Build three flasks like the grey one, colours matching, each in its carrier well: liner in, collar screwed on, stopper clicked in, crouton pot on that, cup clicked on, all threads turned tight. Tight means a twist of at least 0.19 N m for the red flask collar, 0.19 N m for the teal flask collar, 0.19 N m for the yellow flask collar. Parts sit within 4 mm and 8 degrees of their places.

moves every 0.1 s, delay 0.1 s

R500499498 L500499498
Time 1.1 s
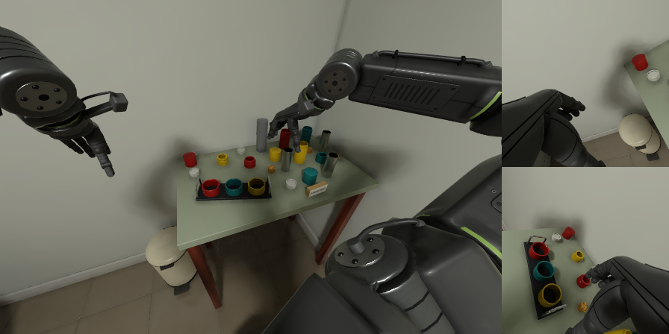C538 R522557353500600500436500577081t513490603i518589604m503590605r489590602l476588586e600522294 L422552323500600500564500423081t513510603i518411604m503410605r489410602l476412586e411504233 E460538

R500498498 L500498498
R500493498e500494501 L500494498e500495501
R500487498e500488501 L500487498e500488501
R500479499e500479501 L500479499e500480501
R500472498e499474501 L500472498e500474501
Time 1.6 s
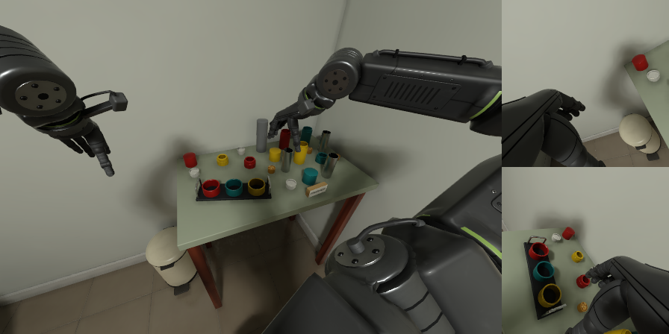C538 R522557353500600500436500577081t513490603i518589604m503590605r489590602l476588586e600522294 L422552323500600500564500423081t513510603i518411604m503410605r489410602l476412586e411504233 E460538

R500466498e499470501 L500466498e501471501
R500464498e499470501 L500465498e501470500
R500466498e499470501 L499466498e501470501
R500468499e499470501 L500468498e500471501
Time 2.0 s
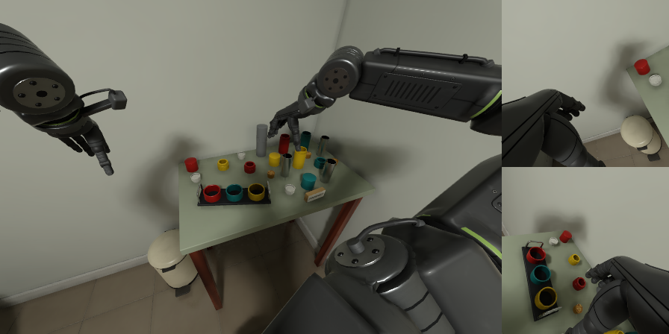C538 R522557353500600500436500577081t513490603i518589604m503590605r489590602l476588586e600520294 L423551323500600500564500423081t513510603i518411604m503410605r489410602l476412586e411503233 E460538

R500469499e499470501 L500469499e500471501
R500469499e499471501 L500469499e500471501
R500470498e500471501 L500471499e500471501
R500470498e500471501 L500470498e500470501
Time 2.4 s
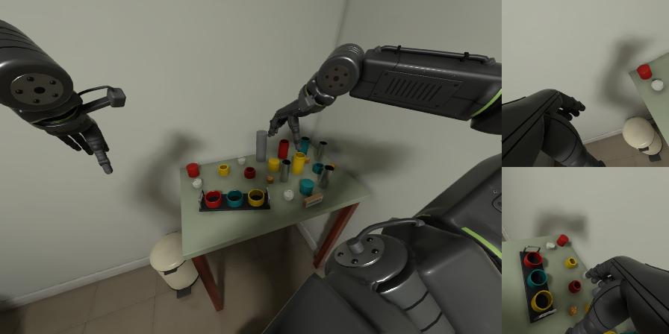C538 R522556353500600500436500577081t513490603i518589604m503590605r489590602l476588586e600521294 L422550323500600500564500423081t513510603i518411604m503410605r489410602l476412586e411504233 E460538

R500470498e500470501 L500470498e500470501
R500469498e500470501 L500470498e500470501
R500468498e499470501 L500469498e500470501
R499469498e499470501 L500470498e500470501
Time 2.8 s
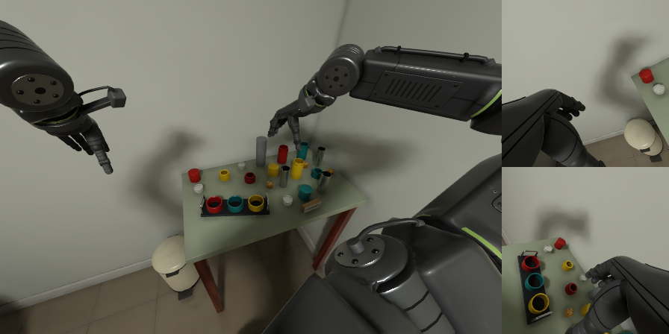C538 R522556353500600500436500577081t513490603i518589604m503590605r489590602l476588586e600522294 L422551323500600500564500423081t513510603i518411604m503410605r489410602l476412586e411504233 E460538

R499469498e499470501 L500469498e500470501
R500469498e499470501 L500469498e500470501
R500470498e500470501 L499469498e500470501
R500471498e500470501 L499471498e500470501
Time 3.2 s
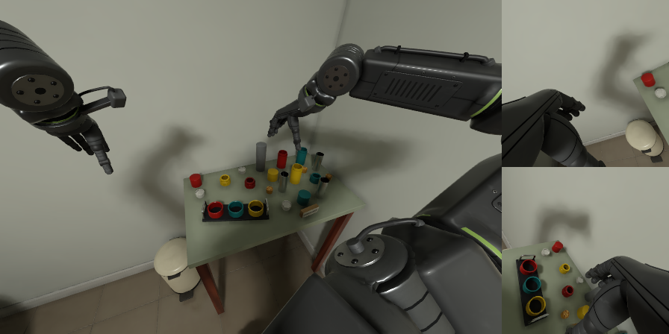C538 R522556353500600500436500577081t513490603i518589604m503590605r489590602l476588586e600522294 L423551323500600500564500423081t513510603i518411604m503410605r489410602l476412586e411504233 E460538

R500476498e500470501 L500476498e499471501
R500482498e500477501 L500482498e499478501
R500489498
hold
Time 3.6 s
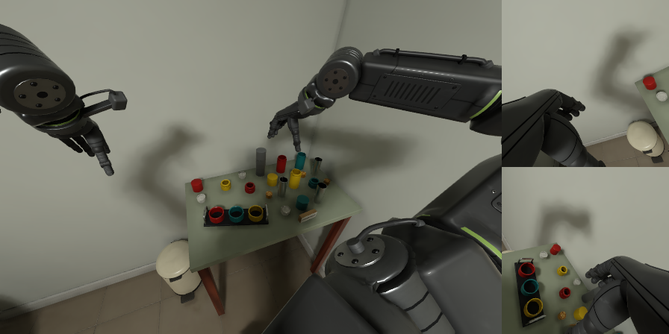C538 R522557353500600500436500577081t513490603i518589604m503590605r489590602l476588586e600522294 L422552323500600500564500423081t513510603i518411604m503410605r489410602l476412586e411504233 E460538

hold
hold
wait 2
Lr500502500
Li501500500m501500500r500521501l501508504
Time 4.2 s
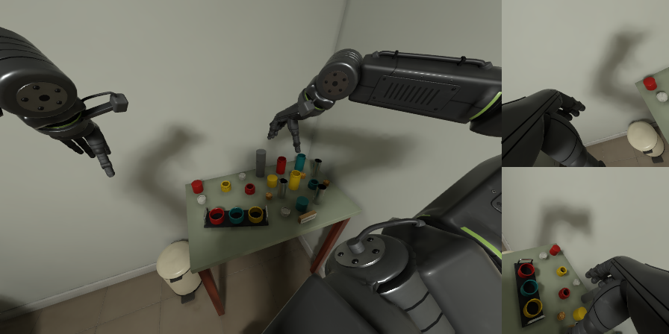C538 R522558353500600500436500577081t513490603i518589604m503590605r489590602l476588586e600522294 L422552323500600500564500423081t513510603i518411604m503410605r489410602l476412586e411504233 E460538

Li502500500r501546487l503534504
Lm502500500r502550465l506552486
Lr502533455l505544465
Ll503521463
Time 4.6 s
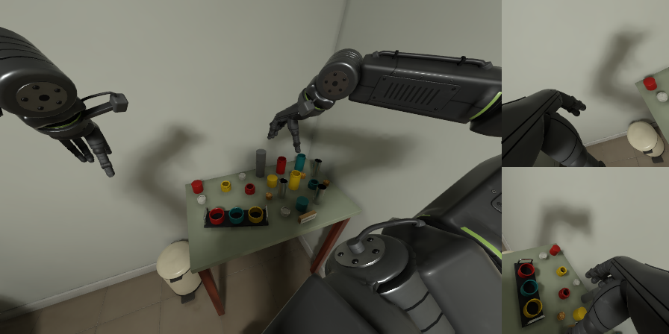C538 R522558353500600500436500577081t513490603i518589604m503590605r489590602l476588586e600522294 L422552323500600500564500423081t513510603i520411604m505410605r491462579l480457583e411504233 E460538

Ll500503479
Lr500500496l500500493
Lr500500498
Rr500498500 Ll501500498
Ri501500500m501500500r500479500l501492504
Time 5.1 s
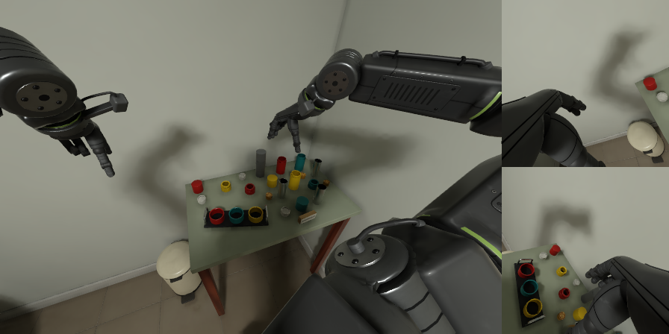C538 R522558353500600500436500577081t513490603i518589604m503590605r489590602l476588586e600522294 L422552323500600500564500423081t513511603i520411604m505410605r492466556l482468553e411504233 E460538

Ri502500500r501454487l503466504
Rm502500500r502450465l506448486 Ll500500499
Rr502467455l505456464 Ll500500499
Rr501490469l503479463
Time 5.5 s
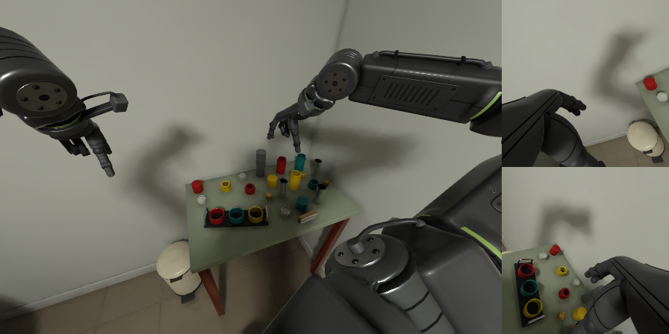C538 R522558353500600500436500577081t513490603i519589604m504590605r490545589l479553589e600522294 L422552323500600500564500423081t513511603i520411604m505410605r492466556l482468551e411504233 E460538

Rr501499486l500497479
Rr500500496l500500494
Rl501500498
R498502498500499500500
R493509498498496500500r500500499l500500498
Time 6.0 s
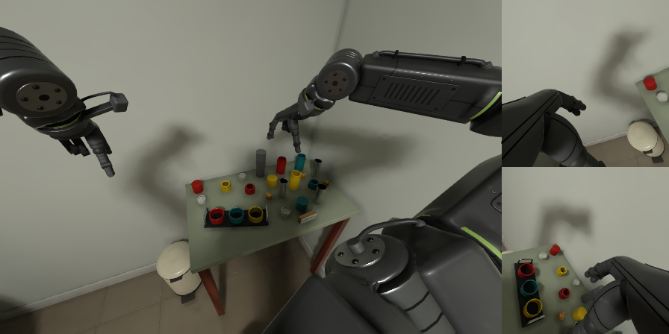C538 R522558353500600500436500577081t513489603i520589604m505590605r492534557l482532553e600522294 L422552323500600500564500423081t513511603i520411604m505410605r492466556l482468551e411504233 E460538

R486519497495493500500
R477532496492488500500
R469545492489484500500
R463558487486480502500l500501499
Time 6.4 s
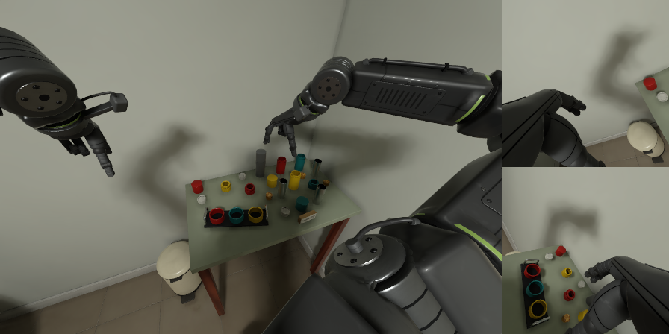C538 R519562353500600496432503573081t513489603i520589604m505590605r492534556l482532551e599524298 L422552324500600500564500423081t513511603i520411604m505410605r492466556l482468551e411504233 E460538

R459569480483478504500
R457578471480476506500
R457585461478476509500
R459588450476477513500e483596531 Le500501501
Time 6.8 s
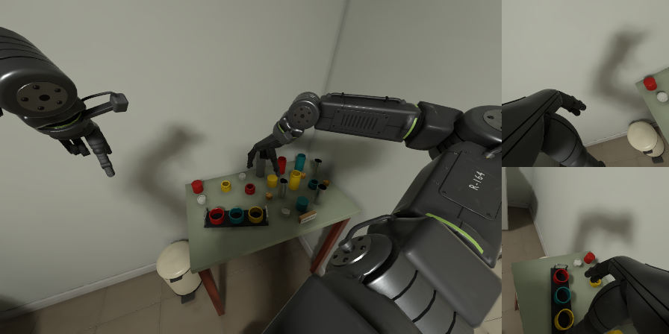C538 R507581348500598480417512555081t513489603i520589604m505590605r492534555l482533550e595537313 L422552323500600500564500423081t513511603i520411604m505410605r492466556l482468551e411504233 E460538

R462589440474480516500e485603514
R467587431472484519500e487611494
R473582424471489520500e491615472
R480576420471495521500e494612449
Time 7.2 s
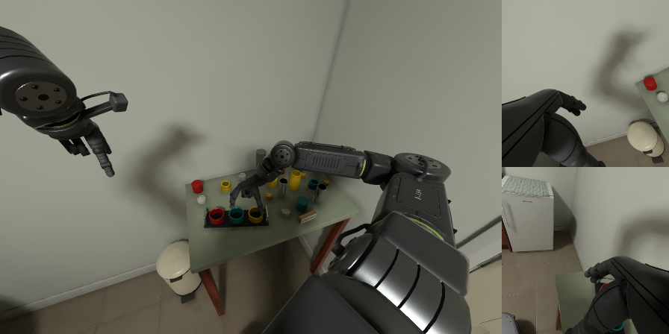C538 R496605334496590458406512533081t513489603i520589604m505590605r492534555l482533550e590567320 L423552323500600500564500423081t513511603i520411604m505410605r492466556l482468551e411504233 E460538

R486568418472501521500e497603427
R492559420473506520500e499589409
R497551423475511518500e499571396
R501544428477515514500e499553389
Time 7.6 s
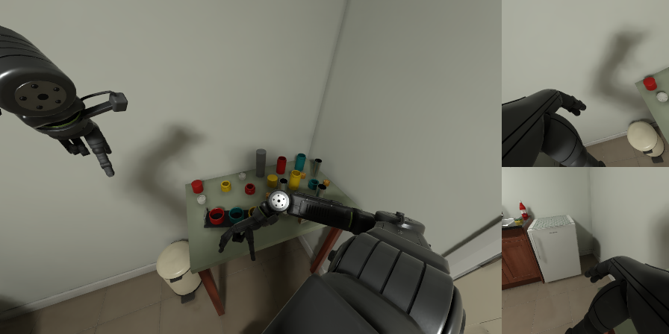C538 R489627310481571432403499526081t513489603i520589604m505590605r492534555l482533550e589599302 L423552323500600500564500423081t513511603i520411604m505410605r492466556l482468551e411504233 E460538

R505538434479518511500e498534388
R508532440482520507500e496518392
R510527448485520504500e494505400
R511522455487518502500e492496412
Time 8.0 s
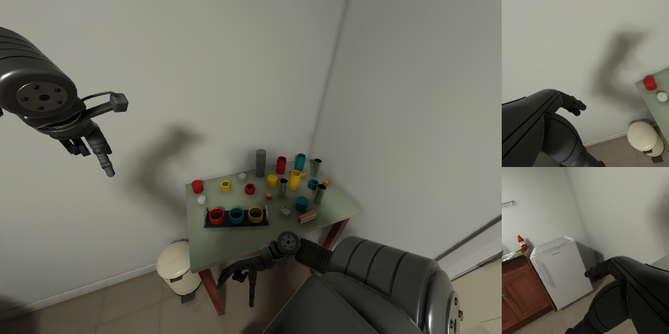C538 R489642286458546422410492544081t513489603i520589604m505590605r492534555l482533550e588613269 L423552324500600500564500423081t513511603i520411604m505410605r492466556l482468551e411504233 E460538

R511518463490516500500e491491426
R510514470492513499500e491489442
R508510478494510499500e493490457
R506506486e495492473
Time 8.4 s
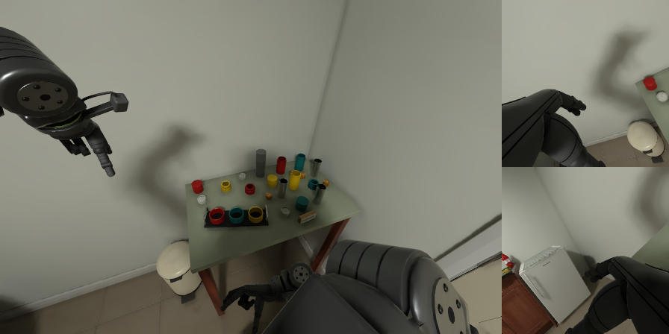C538 R492648274443536426420498560081t513489603i520589604m505590605r492534555l482533550e586611245 L422552324500600500564500423081t513511603i520411604m505410605r492466556l482468551e411504234 E460538

Re497496486
hold
hold
hold
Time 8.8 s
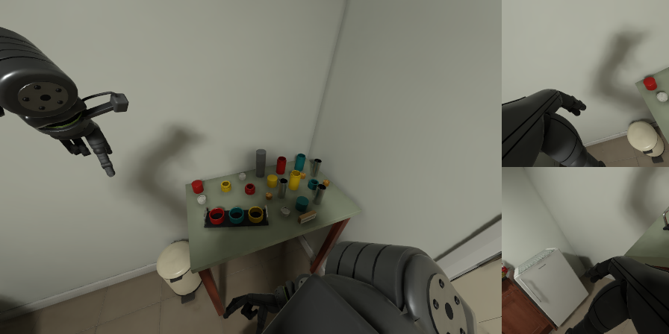C538 R493649271440534428423500564081t513489603i520589604m505590605r492534555l482533550e585610238 L422552324500600500564500423081t513511603i520411604m505410605r492466556l482468551e411505234 E460538

hold
hold
R500499498
hold
R500499498
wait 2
L499499489500504500500
L497499479500509500500
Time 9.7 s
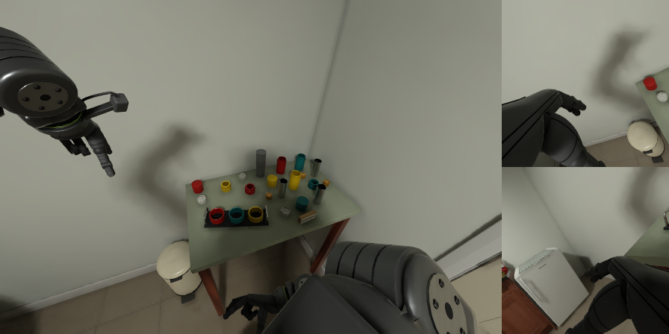C538 R493649271440534428423500564081t513489603i520589604m505590605r492534555l482533550e585610238 L422552324500600500564500423081t513511603i520411604m505410605r492466556l482468551e411504234 E460538

L495499464500516500500
L493499451500521500500
L491500443500524500500
L491500439500526500500e465515436
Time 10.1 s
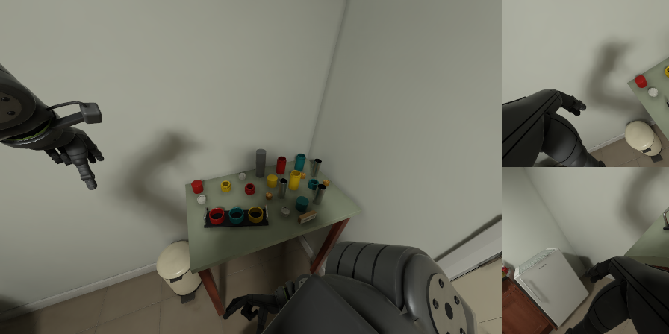C538 R493649271440534428423500564081t513489603i520589604m505590605r492534555l482533550e585610237 L421552314500600500551500414081t513511603i520411604m505410605r492466556l482468551e405505225 E460538

L491500438500527500500e468520434
L492499438500528500500
L492500439500527500500
L492500441499526500500
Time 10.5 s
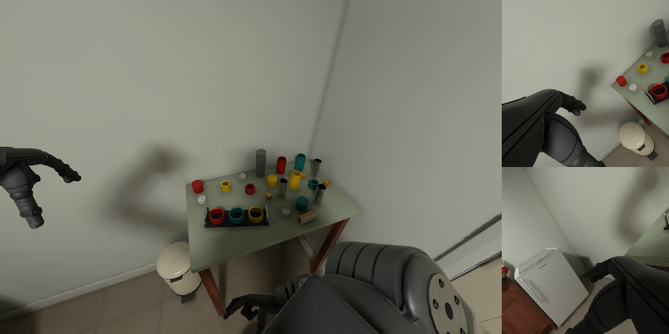C538 R493649271440534428423500564081t513489603i520589604m505590605r492534555l482533550e585610238 L418552296500600501525501403081t513511603i520411604m505410605r492466556l482468551e395510206 E460538

L493500449499522500500
L495500460499518500500
L497500475499512500500
L499500487
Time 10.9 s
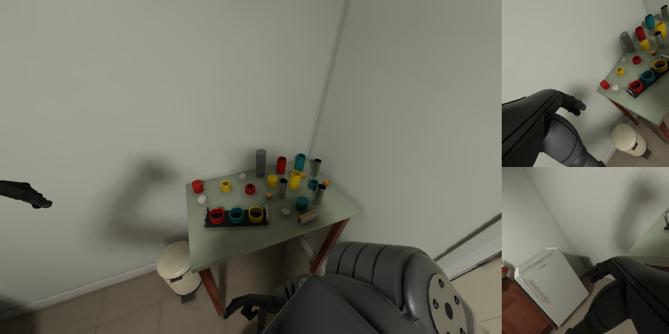C538 R493649271440534428423500564081t513489603i520589604m505590605r492534555l482533550e585610238 L416552281500600501503501400081t513511603i520411604m505410605r492466556l482468551e389520190 E460538

hold
hold
hold
L501499499
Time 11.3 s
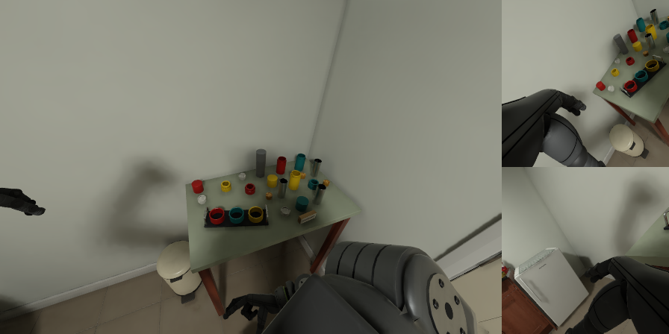C538 R493649271440534428423500564081t513489603i520589604m505590605r492534555l482533550e585610238 L415552279500600500499500400081t513511603i520411604m505410605r492466556l482468551e388522187 E460538

hold
hold
L502499499
L502499499
hold
hold
L501499499
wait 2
B501498498
B504493493
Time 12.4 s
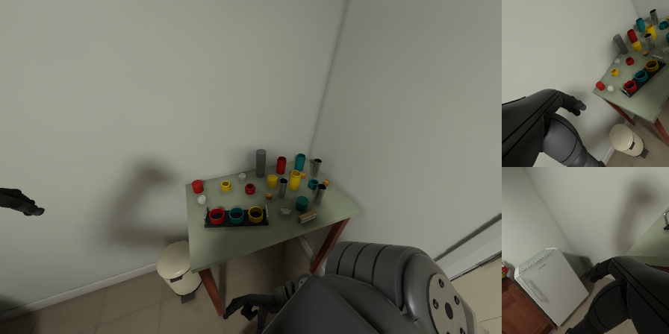C538 R493649271440534428423500564081t513489603i520589604m505590605r492534555l482533550e585610238 L415552279500600500499500400081t513511603i520411604m505410605r492466556l482468551e388522187 E460538

B509484485
B514475477
B519467469
B523460461
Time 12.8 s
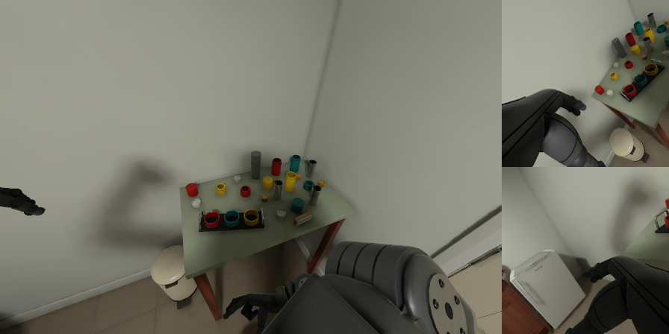C537 R494649272440535428423500564081t513489603i520589604m505590605r492534555l482533550e586610240 L416552279500600501499501400081t513511603i520411604m505410605r492466556l482468551e389522189 E460538

B527453455
B529447450
B531442446
B532438442
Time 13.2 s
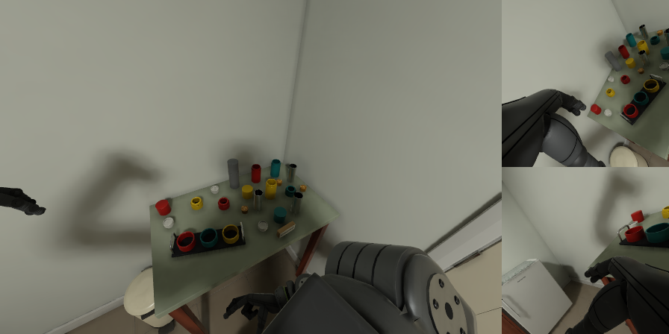C538 R494649271440534428423500564081t513489603i520589604m505590605r492534555l482533550e586610238 L416552279500600500499500400081t513511603i520411604m505410605r492466556l482468551e389522187 E460538

B534436439
B535435438
B535435439
B534436441
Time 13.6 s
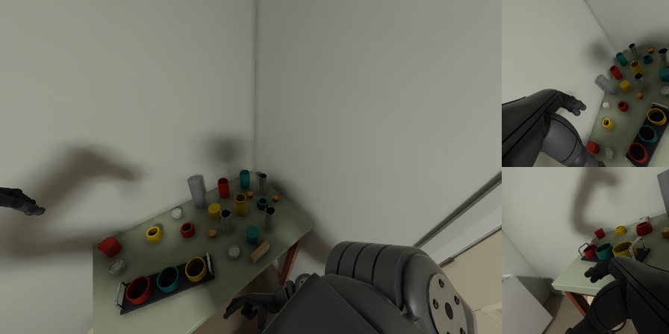C538 R493649271440534428423500564081t513489603i520589604m505590605r492534555l482533550e585610238 L416552279500600500499500400081t513511603i520411604m505410605r492466556l482468551e388522187 E460538

B532439443
B530443446
B528449451
B525455457
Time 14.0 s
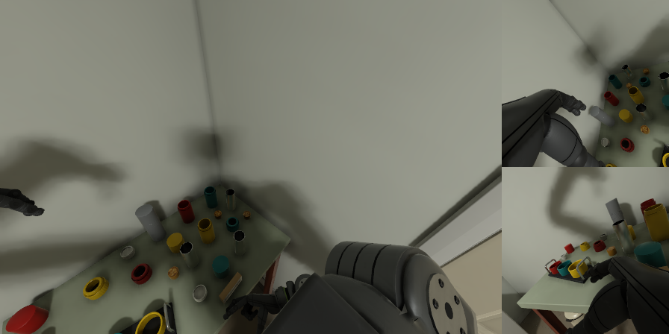C538 R493649271440534428423500564081t513489603i520589604m505590605r492534555l482533550e585609237 L416552278500600500499500400081t513511603i520411604m505410605r492466556l482468551e388522186 E460538

B521462463
B517469470
B513477478
B509486487
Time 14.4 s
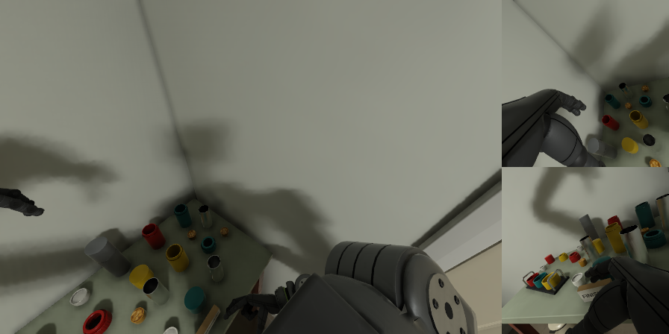C538 R493649270440534428423500564081t513489603i520589604m505590605r492534555l482533550e585609236 L416552278500600500499500400081t513511603i520411604m505410605r492466556l482468551e388522185 E460538

hold
hold
hold
hold
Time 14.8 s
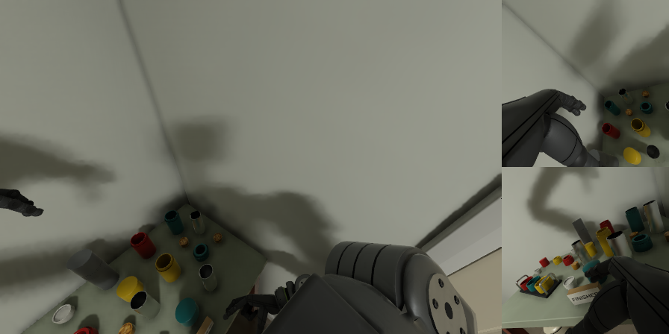C538 R493649270440534428423500564081t513489603i520589604m505590605r492534555l482533550e585609237 L415552278500600500499500400081t513511603i520411604m505410605r492466556l482468551e388522185 E460538

hold
L503500503500500500500
hold
hold
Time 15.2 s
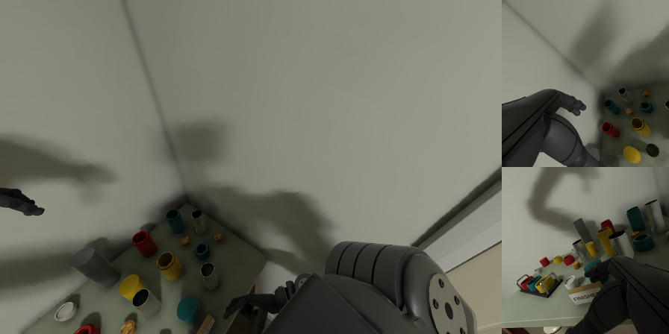C538 R493649271440534428423500564081t513489603i520589604m505590605r492534555l482533550e585610238 L415552279500600500499500400081t513511603i520411604m505410605r492466556l482468551e388522187 E460538

hold
hold
E509502
E531507
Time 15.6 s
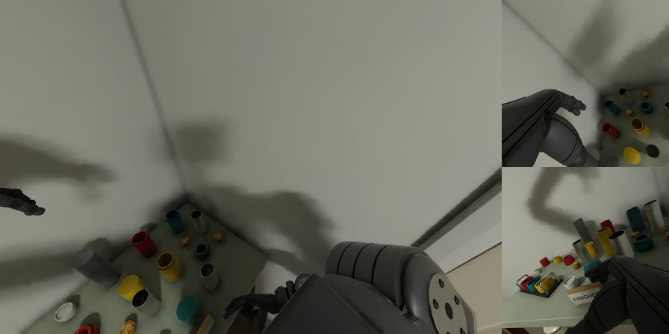C538 R493649271440534428423500564081t513489603i520589604m505590605r492534555l482533550e585610238 L416552279500600500499500400081t513511603i520411604m505410605r492466556l482468551e388522187 E460538

E564514
E598522
E627528
E645532
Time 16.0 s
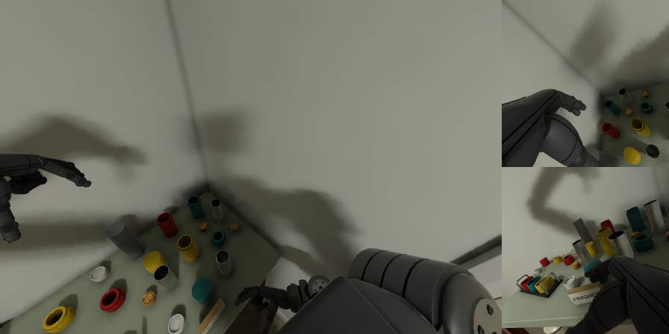C540 R502648272427534441437500578081t513489603i520589604m505590605r492534555l482533550e585609221 L427551295500600500479500402081t513511603i520411604m505410605r492466556l482468551e382521210 E472540

E649533
E640531
E618526
E586519
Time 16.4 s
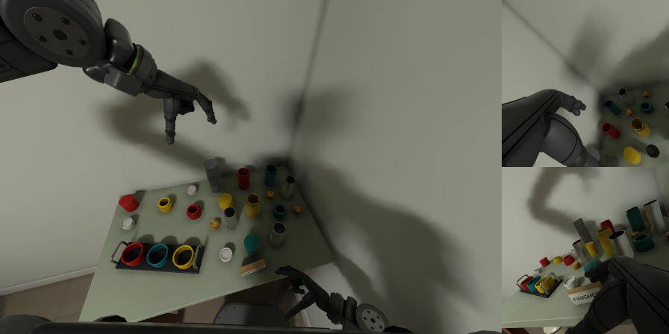C548 R525645265406534492492500600081t513489603i520589604m505590605r492534555l482533550e566606176 L477549326500600500428500431081t513511603i520411604m505410605r492466556l482468551e392518281 E506548

hold
hold
hold
hold
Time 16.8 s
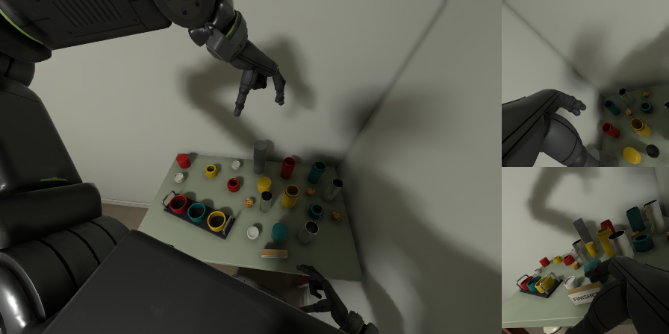C552 R534644257408534520521500598081t513489603i520589604m505590605r492534555l482533550e547605160 L505547329500600500411500454081t513511603i520411604m505410605r492466556l482468551e411517311 E522551

hold
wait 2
L505507504500498500500
L511516511500496500500t500497501i500505501m500503500
L520529520500494500500t500495501i500507501m500505500
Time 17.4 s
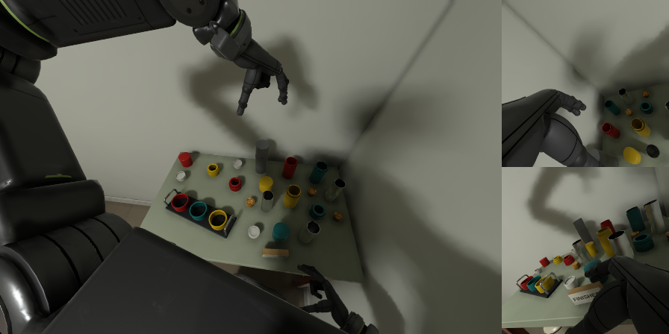C552 R534644257408534520522500598081t513489603i520589604m505590605r492534555l482533550e547605160 L506548329500600500411500455081t513511603i520411604m505410605r492466556l482468551e412517312 E523552

L527539528500492500500m500505500
L532548533500490500500t500495500m500505500
L534551536500489500500t500489502i500505501m500505501r500500499l500500499e537503522
L535553537501488500500t500498500i500501500m500502500r499500500
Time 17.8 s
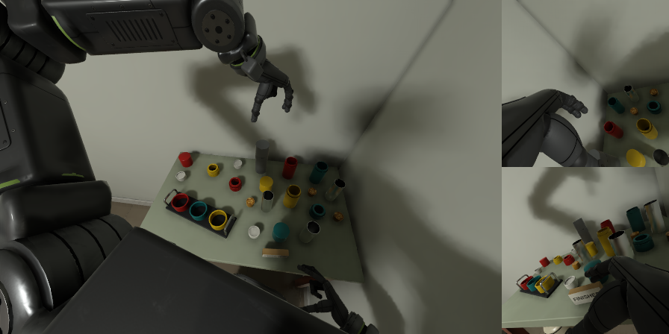C552 R534644257408534521522500598081t513489603i520589604m505590605r492534555l482533550e547605160 L513558337500600500414500448076t513505604i520418605m505416605r492466556l482468551e418518316 E523552

L535553537501488500500r500500501
L535554537501488500500r500500501
L535554537501488499500i500499500
L535554537501488499500e549519519
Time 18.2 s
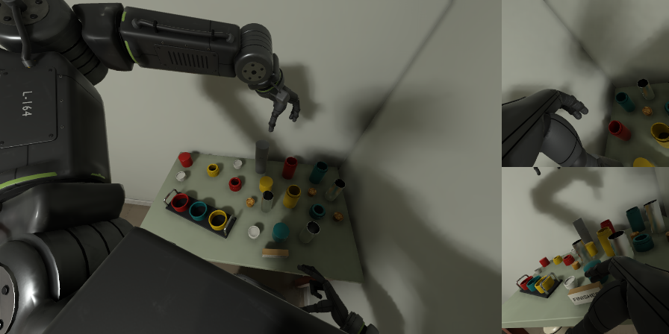C552 R534644257408534521522500598081t513489603i520589604m505590605r492534555l482533550e547605160 L523574348499600499421499438071t513502605i520419605m505418605r492466556l482468550e431520323 E523552

L535554536501488499500
L533555535501489499500
L531557533501489500500
L529560530501490499500
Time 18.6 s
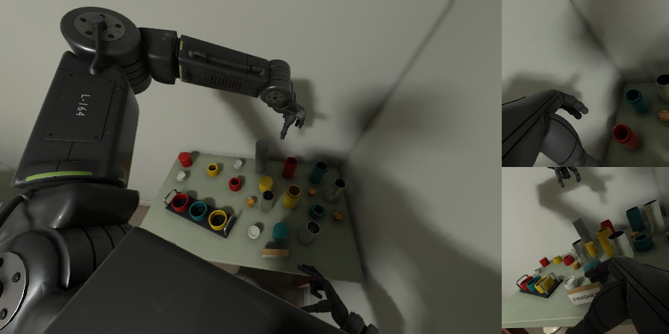C552 R534644256408534521522500598081t513489603i520589604m505590605r492534555l482533550e546605160 L533588358500600499429499430072t513503604i520419606m505418605r492466556l482468550e446526329 E523552

L525564527501491500500e544538508
L521567523502493499500e540542506
L517569519502494500500e538544503
L513569513e532546501
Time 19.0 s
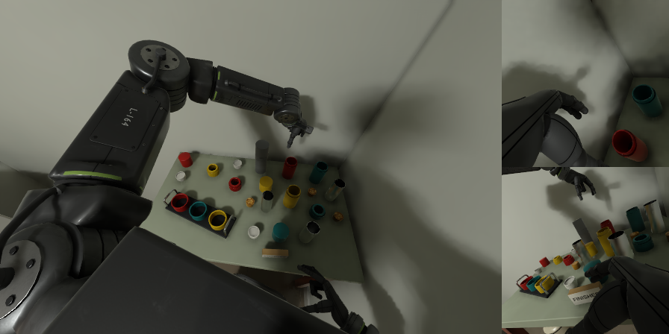C552 R534644256408534521522500598081t513489603i520589604m505590605r492534555l482533550e546605160 L542609368499600499437499423072t513503604i520419606m505418605r492466556l482468550e459538332 E523552

L509568508501497499500e528544499
L505558504e519538497
L502546502
L500528500
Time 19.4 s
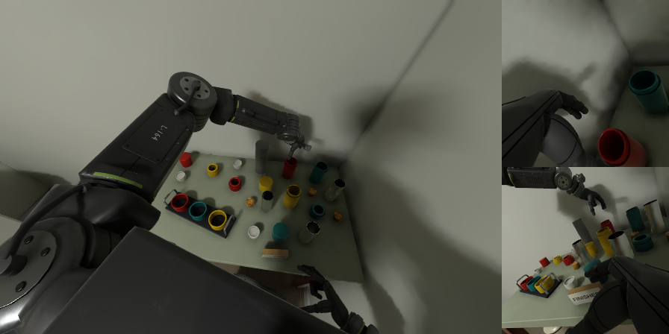C552 R534644256408534521522500598081t513489603i520589604m505590605r492534555l482533550e546605159 L545627372500600499439499420072t513503604i520419606m505418605r492466556l482468550e468550332 E523552

L499515499
hold
hold
hold
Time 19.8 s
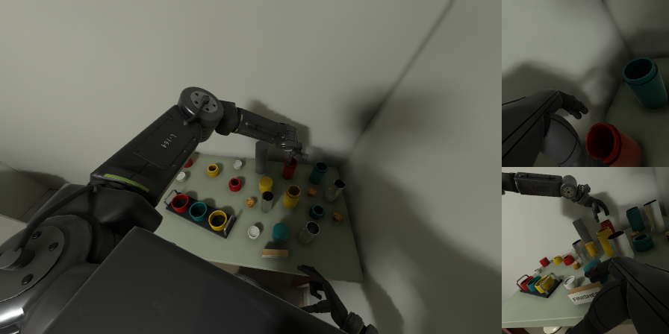C552 R534645256408534520522500598081t513489603i520589604m505590605r492534555l482533550e546605160 L546637372500600500440500420072t513503604i520419606m505418605r492466556l482468550e469556331 E523552

hold
hold
hold
L499499500
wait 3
L499507499
L499515499
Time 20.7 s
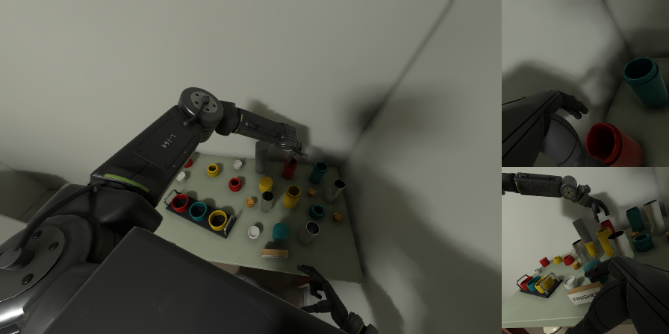C552 R534645256408534520522500598081t513489603i520589604m505590605r492534555l482533550e546605160 L546637372500600500440500420072t513503604i520419606m505418605r492466556l482468550e469556331 E523552

L499524499
L499528499t500497500i500502500m500503500
L499527499t500494500i500504500m500505500
L499524499i500504500m500505500
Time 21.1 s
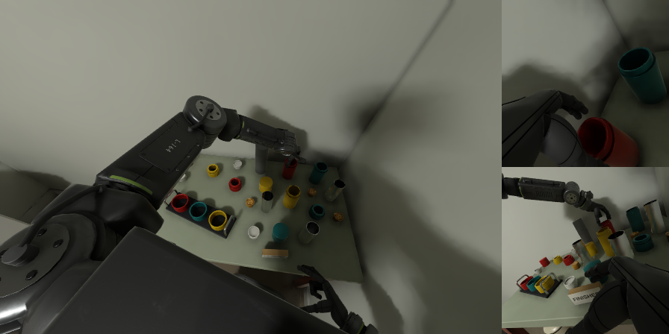C552 R534645256408534520522500598081t513489603i520589604m505590605r492534555l482533550e546605160 L546644372500600500440500420069t513501604i520420606m505420605r492466556l482468550e471561331 E523552

L499516499t500495500i500504500m500505500e501516497
L499509499t499495500i500504500m500505500e498512498
L499503499500501500500t499495500i500504500m500505500e499508500
L499500499t500495500i500504500m500505500e499504500
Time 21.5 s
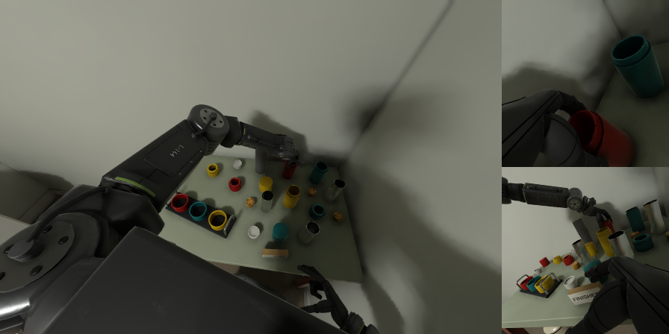C552 R534644256408534520522500598081t513489603i520589604m505590605r492534555l482533550e546605160 L545649372500600500440500420057t513495604i520425606m505426605r492466556l482468550e472565330 E523552

Lt500501500i500504500m500505500
Lt500501500i500504500m500500499
Lt500495500i500501500m500502500r500500499
L499500499t501484499i500503500m500505499r500500498l500499499
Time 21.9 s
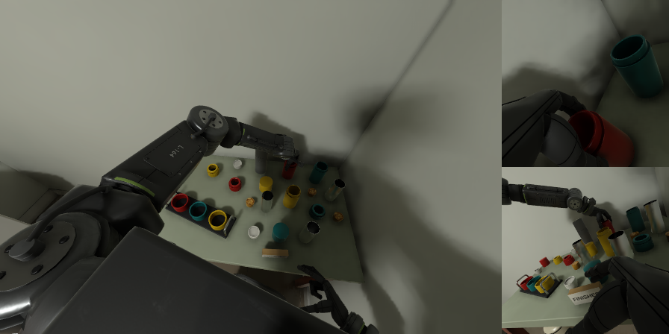C552 R534644256408534520522500598081t513489603i520589604m505590605r492534555l482533550e546605160 L546649372500600500439500421055t513496604i520429606m505428605r492466556l482468550e471566330 E523552

Lt501476498i499507500m500510499r500500497l501500498
Lt501475497i499510499m500511498l501500498
Li499512499m500513498r500500498l501500498
L500500499r500500498l500500498e494513499
